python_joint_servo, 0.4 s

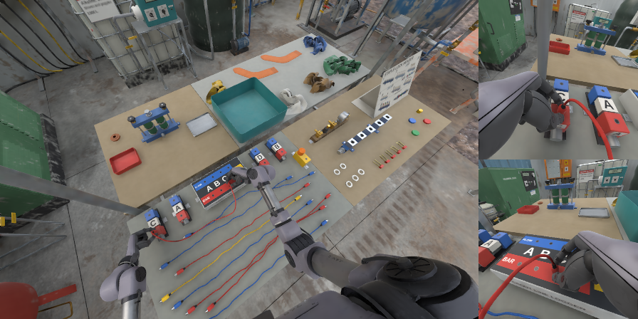R joints 6 -4 86 39 -64 -7, 483 -87 81, -17 61 -77, 98 21 -5, 1, tips 11 36 123, 21 58 125, 5 45 63, -12 43 56, -28 40 51. L joints -20 23 101 38 -32 41, 408 326 76, 26 -63 -73, -86 -49 12, 0, tips 10 -36 123, 21 -57 125, 5 -44 66, -12 -41 58, -27 -38 53. Torso joints 606. Base. Head -24 64. Camera 218 -25 899, 41 -18 -89, -40 -92 0
right.servo_j([0.098, -0.072, 1.502, 0.681, -1.121, -0.122])
right.gripper.move(0.001)
right.move_thumb(0.011, 0.036, 0.123)
right.move_index(0.021, 0.058, 0.125)
right.move_middle(0.005, 0.045, 0.063)
right.move_ring(-0.012, 0.043, 0.056)
right.move_little(-0.028, 0.040, 0.051)
left.servo_j([-0.353, 0.399, 1.759, 0.670, -0.565, 0.715])
left.gripper.move(0.000)
left.move_thumb(0.010, -0.036, 0.123)
left.move_index(0.021, -0.057, 0.125)
left.move_middle(0.005, -0.044, 0.066)
left.move_ring(-0.012, -0.041, 0.058)
left.move_little(-0.027, -0.038, 0.053)
torso.move(0.606)
base.move(0.000, 0.000, 0.000)
head.move(-0.415, 1.108)

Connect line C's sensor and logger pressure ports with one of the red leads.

right.servo_j([0.096, -0.074, 1.502, 0.681, -1.118, -0.124])
right.gripper.move(0.000)
right.move_thumb(0.021, 0.066, 0.109)
right.move_index(0.019, 0.029, 0.109)
right.move_little(-0.027, 0.040, 0.051)
left.servo_j([-0.355, 0.414, 1.778, 0.654, -0.590, 0.748])
left.move_thumb(0.018, -0.065, 0.110)
left.move_index(0.018, -0.025, 0.107)
left.move_middle(0.005, -0.044, 0.063)
left.move_ring(-0.012, -0.042, 0.056)
left.move_little(-0.027, -0.040, 0.051)
